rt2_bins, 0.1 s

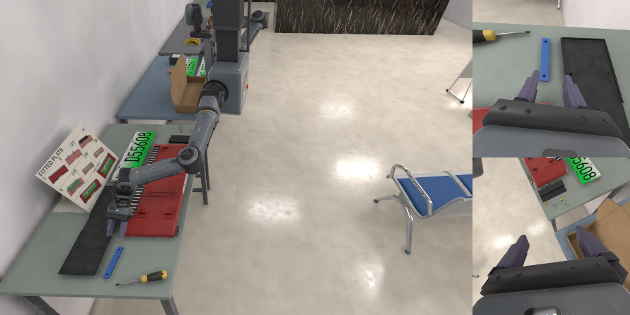R 241 -401 367, 10 64 -77, 99 -15 0, 94. L 361 796 73, 2 73 -69, 100 -5 -2, 48. Base. Camera -262 1365 1100, 12 -75 -66, -99 -17 1

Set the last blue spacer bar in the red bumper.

0 128 128 128 128 128 128 0 125 140 124 132 127 136 126 128 128 128
